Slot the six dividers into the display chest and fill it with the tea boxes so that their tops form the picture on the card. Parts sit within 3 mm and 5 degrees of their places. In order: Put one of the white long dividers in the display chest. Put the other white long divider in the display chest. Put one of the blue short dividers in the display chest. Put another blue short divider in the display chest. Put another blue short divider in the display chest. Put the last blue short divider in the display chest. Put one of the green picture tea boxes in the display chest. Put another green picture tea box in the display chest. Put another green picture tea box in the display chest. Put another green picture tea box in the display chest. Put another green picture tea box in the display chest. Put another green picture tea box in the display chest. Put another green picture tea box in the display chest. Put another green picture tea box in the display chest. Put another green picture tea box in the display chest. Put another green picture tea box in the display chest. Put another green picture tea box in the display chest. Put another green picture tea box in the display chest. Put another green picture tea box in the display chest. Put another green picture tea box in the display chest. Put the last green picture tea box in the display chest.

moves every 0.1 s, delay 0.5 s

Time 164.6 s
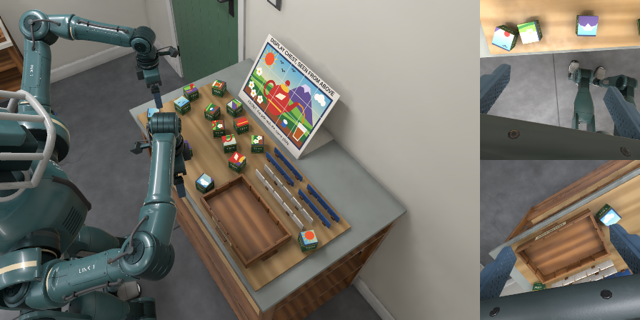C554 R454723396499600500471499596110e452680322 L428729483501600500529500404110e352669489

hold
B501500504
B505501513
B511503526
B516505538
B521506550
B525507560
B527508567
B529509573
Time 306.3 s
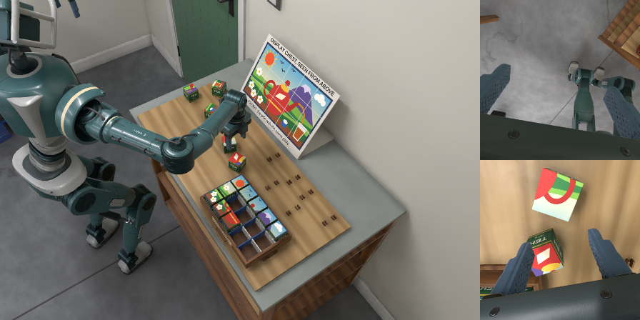C554 R493779476500600500568500573064e456714411 L321729604501600501581500442110e257669563

R487500560500492500500
R487500561500492500500
R487502561501493499500
R487504560501493499500
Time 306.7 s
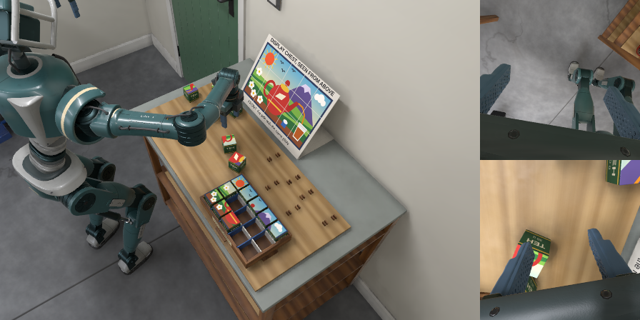C554 R487779502500600500559501581064e462710433 L321729604501600501581500442110e257669563

R488505556501493500500
R489507550500493500500
R492506537500495499500
R496504520
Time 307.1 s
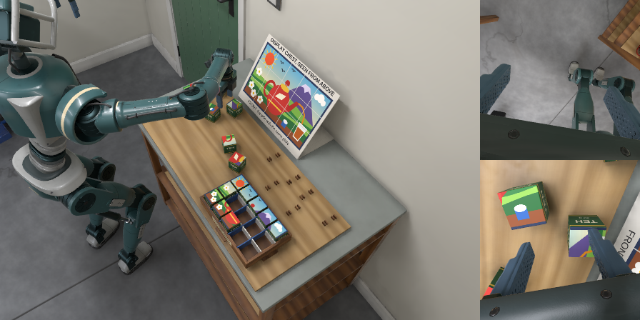C554 R481779529499600500549501587064e462710458 L321729604501600501581500442110e257669563

R500502508501499499500
hold
hold
hold
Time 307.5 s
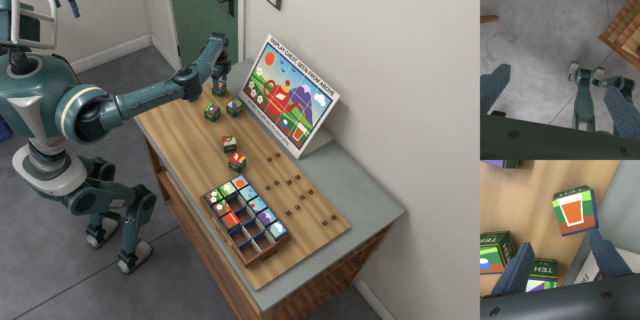C554 R475781553499600500540501592064e454714482 L321729604501600501581500442110e257669563

R500499500
hold
hold
R501499500
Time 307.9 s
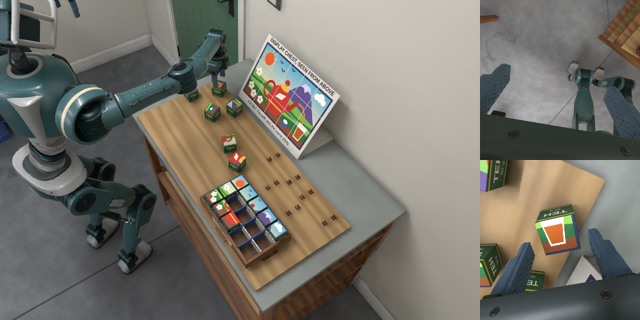C554 R474783559500600500538500593064e450715488 L321729604501600501581500442110e257669563

hold
R500500501
hold
R500501500
R500506499
R499513499
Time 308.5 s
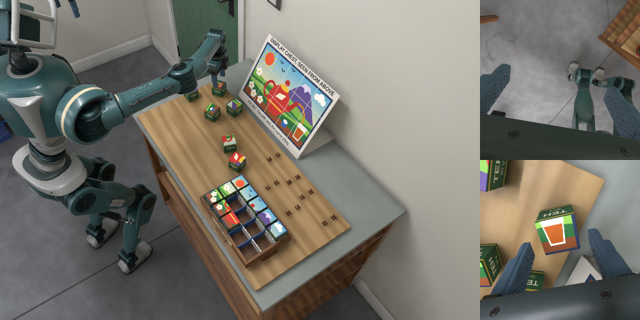C554 R474782559500600500538500593064e450715488 L321729604501600501581500442110e257669563

R499516499
R499516500500500501500
R500512500
R500507500500500500479
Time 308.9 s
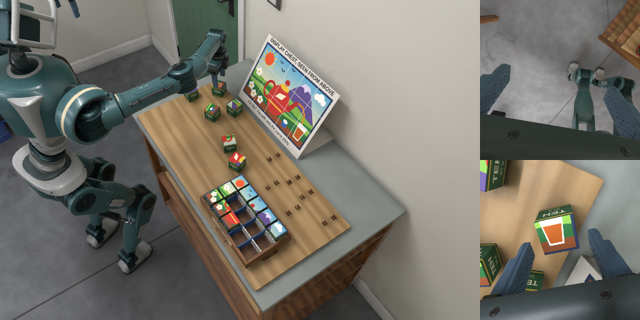C554 R474782559500600500538500593064e450715488 L321729604501600501581500442110e257669563

hold
hold
R500500500
hold
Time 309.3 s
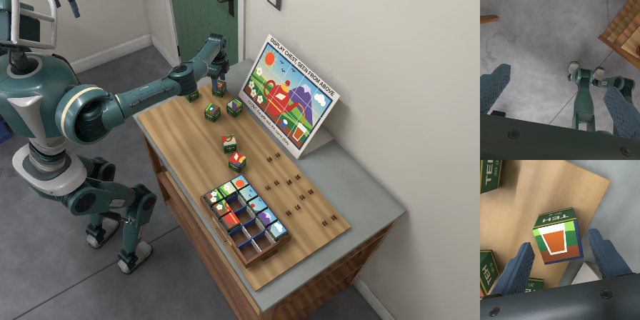C554 R474788558499600500538500593064e450718489 L321729604501600501581500442110e257669563

hold
R500499500
R500492499
R501482496500501500500
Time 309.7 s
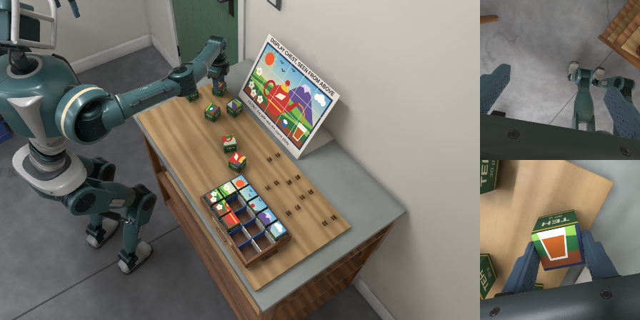C554 R474790558499600500538500593047e449719489 L321729604501600501581500442110e257669563

R503466485500505500500e513476481 Le499500500
R505455471499510500500e518467466
R508457454499515501500
R509467443498519501500
R510481438498521501500
R510492437498521501500
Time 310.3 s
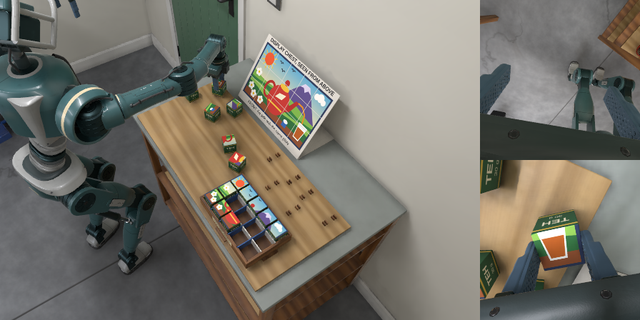C554 R474787558500600500538500592047e450717487 L321729604501600500581500442110e257669563

R510499437498521500500
R510501437497521500500
R510501437497521500500
R510500438498521500500
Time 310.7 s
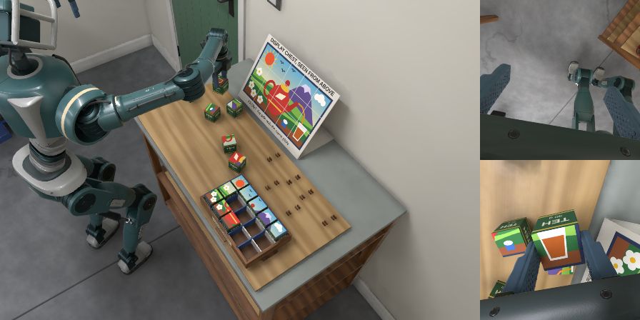C554 R477769540500600500556501583047e459705468 L321729604501600500581500442110e257669563

R510500438498521500500
R510501438498521500500
R511501439497520499500
R511500438497520499500
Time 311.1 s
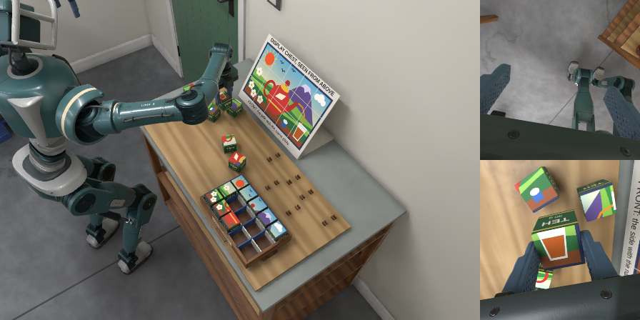C554 R481767513499600497579502561047e463704442 L321729604501600500581499442110e257669563

R510500438498521499500
R509500439498521499500
R510500439497520499500
R511500438497520499500
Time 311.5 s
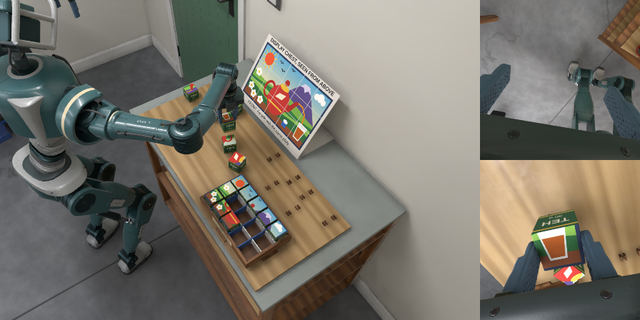C554 R486767486498600495594503533047e459709419 L321729604501600500581499442110e257669563

R511501439498520499500
R510501438498521498500e477517478
R510500438497521498500
R510500440497520498500e483504485
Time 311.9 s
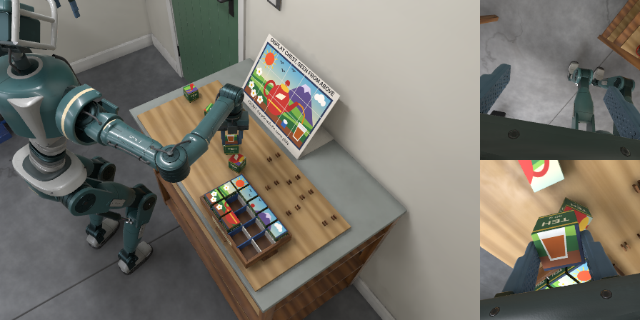C554 R490767460498600493600502503047e450716401 L321729604501600500581500442110e257669563

R510501439497520498500e484493485
R511500438497520497500
R511501439497520497500
R511504439498520497500
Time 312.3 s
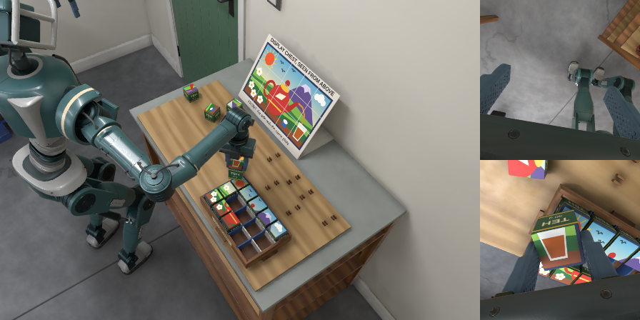C554 R495767433498600491596500472047e440723389 L321729604501600501581500442110e257669563

R511507441498520497500
R510509446498518497500e502502501
R508510459497513498500
R505511472498509499500
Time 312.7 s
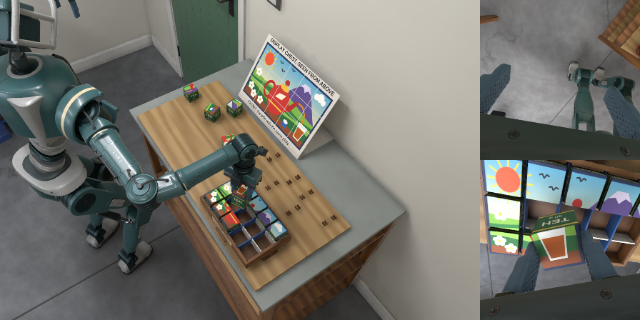C554 R499767406497599488583496444047e433723383 L321729604501600500581500442110e257669563

R503508486499505499500
R502504496
hold
hold
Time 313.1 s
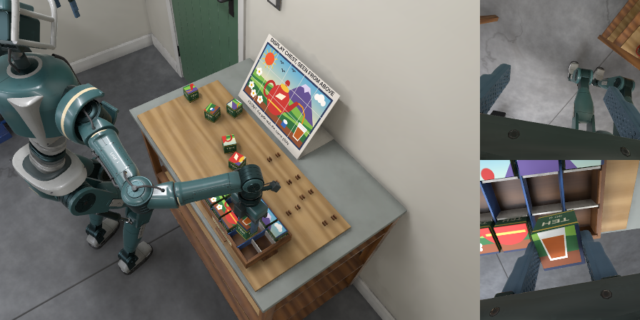C554 R504770381497599487563491423047e431723382 L321729604501600501581500442110e257669563

hold
hold
hold
hold
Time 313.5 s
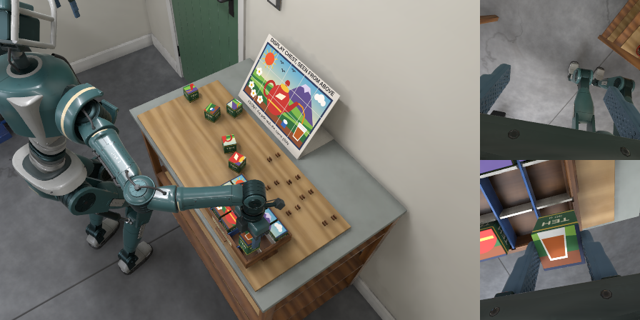C554 R505773373497599485556489418047e432723382 L321729604501600501581500442110e257669563

R500501501
hold
R500500500
hold
R500501499
R500506499
R500510499
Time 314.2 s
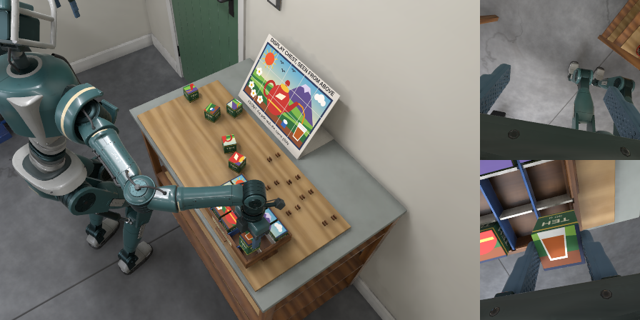C554 R505774373497599485556489418047e432723382 L321729604501600501581500442110e257669563

R500511499
R500509500
R501505503
R501502505
R501503504501500500500
R500506500503501499500
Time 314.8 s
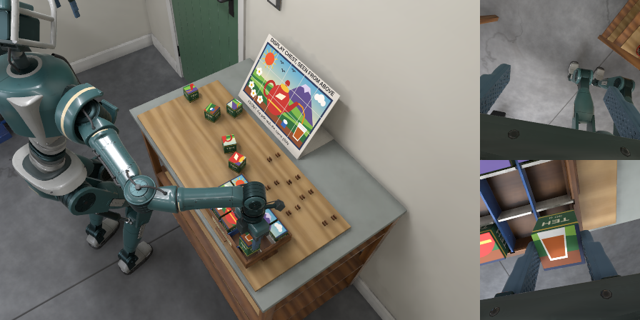C554 R505776373497599485556489418047e432723382 L321729604501600501581500442110e257669563

R500510498507500498500
R500513496510500498500
R500515496509500498500
R500514497506500498500e499510500
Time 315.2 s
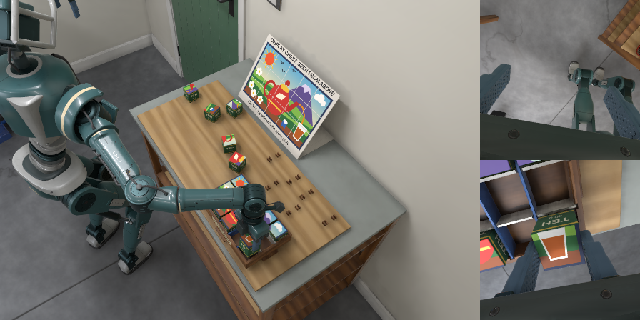C554 R506779374497599485556489418047e432723383 L321729604501600501581500442110e257669563

R500510499503500499500
R500507500
hold
R500501500
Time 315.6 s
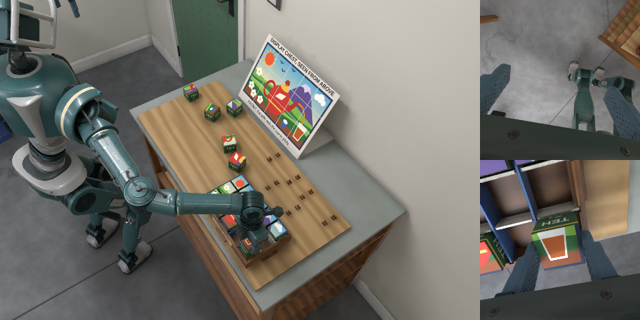C554 R505783373498600494555496417047e431725382 L321729604501600501581500442110e257669563

hold
hold
R500501500500500500517
hold
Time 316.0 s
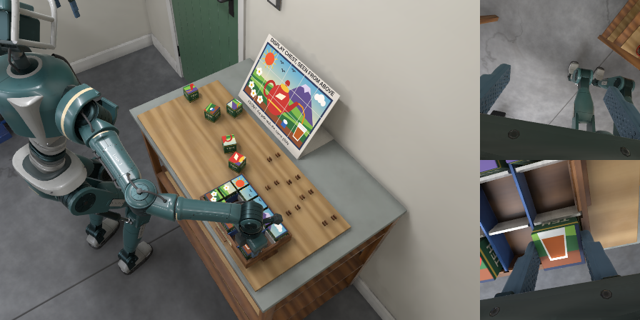C554 R505787372500600500555500417047e431728382 L321729604501600501581500442110e257669563

hold
hold
hold
hold
R500496500
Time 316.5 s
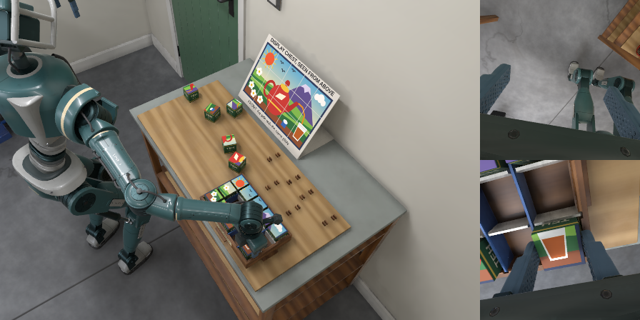C554 R505788372500600500555500417054e431728382 L321729604501600501581500442110e257669563

R500488500
R500482500
R499479500
R498483508500499500500
R495492522
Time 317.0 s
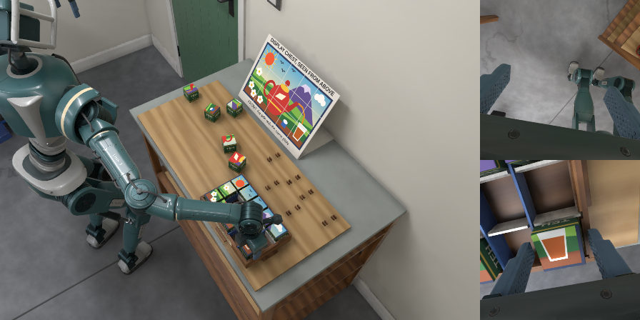C554 R505788372500600500555500417064e431728382 L321729604501600501581500442110e257669563

R491498537500497501500e491506495
R487500550500496501500e490507495
R486500558501495500500e494506497
R485500562501495500500e497503499
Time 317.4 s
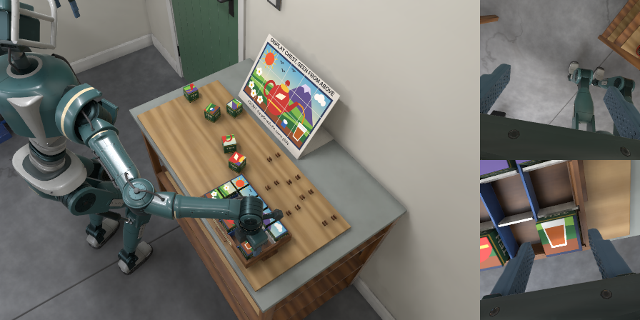C554 R505780372500600500555500417064e430726382 L321729604501600501581500442110e257669563

R485500561501495500500e503501502
R485500562501495500500e508500505
R485500562501495501500e513497508
R485500562500495501500e518493511
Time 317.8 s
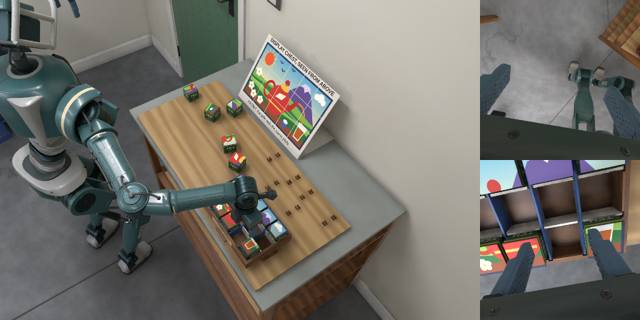C554 R501779390500600499559500419064e427727379 L321729604501600501581500442110e257669563

R485500561500495500500e521492514
R485500561501495500500e523492517
R486500561501496500500e526489521
R486499562501496500500e528486525
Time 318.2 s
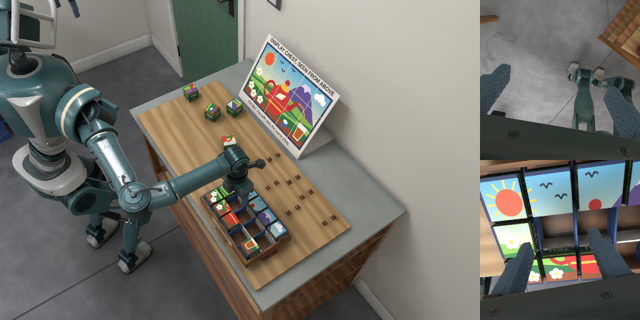C554 R494779416500600500565500424064e427728380 L321729604501600501581500442110e257669563

R485500561500495500500
R485500561501495500500
R485500560501495500500
R485499561501495500500
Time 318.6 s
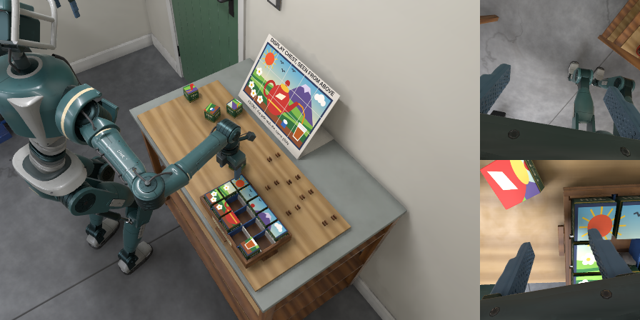C554 R488779443500600500570500429064e436725386 L321729604501600501581500442110e257669563

R486499561500495500500
R486500562500495500500e521480554
R486502561501495500500
R486503560501495500500
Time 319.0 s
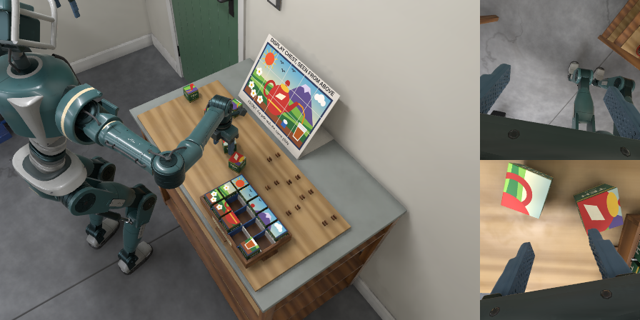C554 R481779469500600500575500434064e449718399 L321729604501600501581500442110e257669563

R487506555500496500500
R489507550501496500500
R491506537501497500500
R495504521
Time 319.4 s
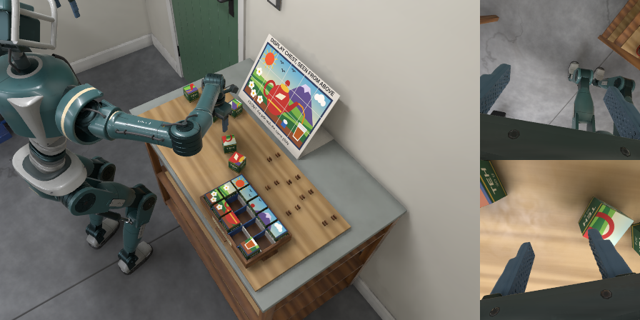C554 R474779496500600500580500440064e460710421 L321729604501600501581500442110e257669563

R498502509
hold
hold
hold
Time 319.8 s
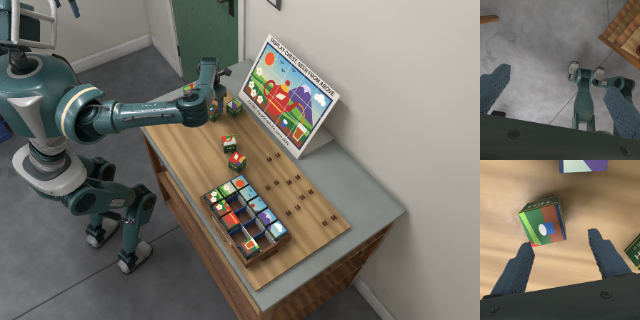C554 R469782519499600500584500445064e463706444 L321729604501600501581500442110e257669563

hold
hold
R501499499
hold
hold
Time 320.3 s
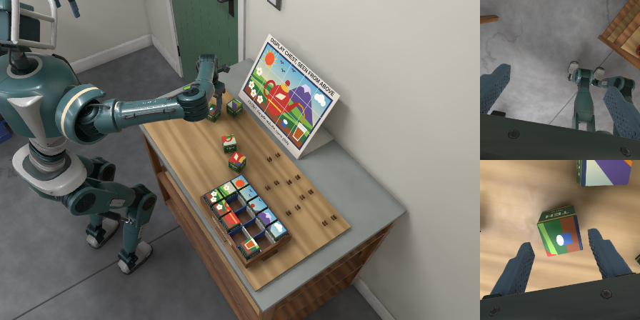C554 R468783523500600500584501446064e463707450 L321729604501600501581500442110e257669563

hold
R500507500500499500500
R500513500
R500516499
R500516500
R500511500
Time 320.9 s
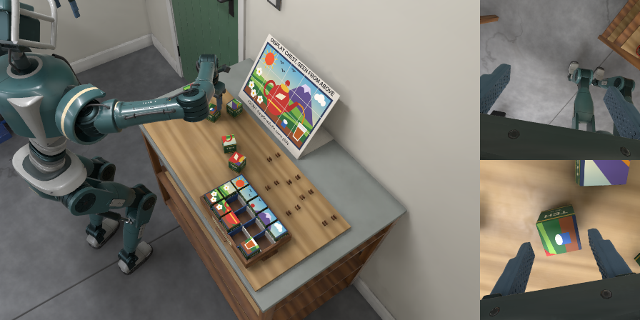C554 R468782523500600500584501446064e463707450 L321729604501600501581500442110e257669563

R500506500500500500479
R500502500
R500501500
hold
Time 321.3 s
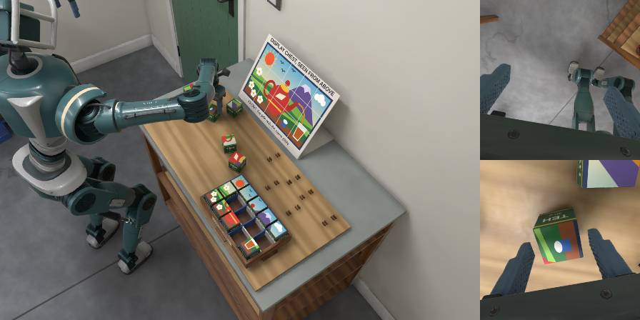C554 R468788522499600500584501446064e463709451 L321729604501600501581500442110e257669563

R500499500
R500492499
R501481496500501500500e500491494
R503465484501507500500e500486478
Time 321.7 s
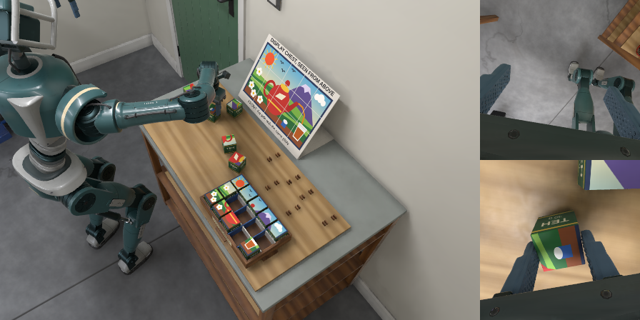C554 R468790522500600500584501446048e463710451 L321729604501600501581500442110e257669563

R506454469501513500500e498484459
R509455454502519500500
R511465443501523501500
R513480438501525501500
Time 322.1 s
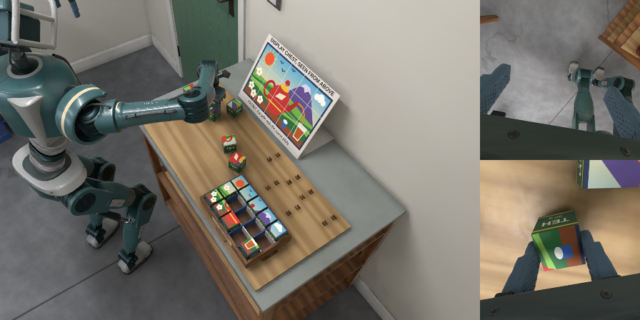C554 R468788522499600500584501446047e463710451 L321729604501600500581500442110e257669563

R512493438501525501500
R512499438501525501500
R513500437501526501500
R513501438501525501500
